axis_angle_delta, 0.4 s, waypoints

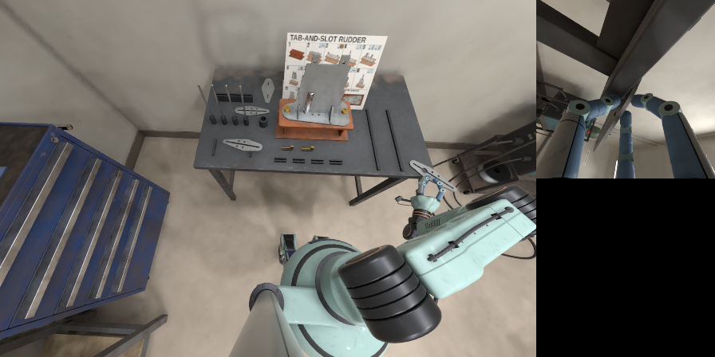R 347 -482 764, 92 -38 9, -8 4 100, 19, tips 0 -17 146, 15 9 147, -15 9 147. Base. Camera 29 213 1500, 37 2 -93, 5 -100 0

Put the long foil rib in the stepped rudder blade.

position: 0.5 -0.2 0.0; rotation: 0.08 0.02 -1.00 0.4; gripper: 1.4; thumb: 0.0 0.5 0.1; index: -0.4 -0.3 0.0; middle: 0.4 -0.3 0.0
base: 0.0 0.0 0.0
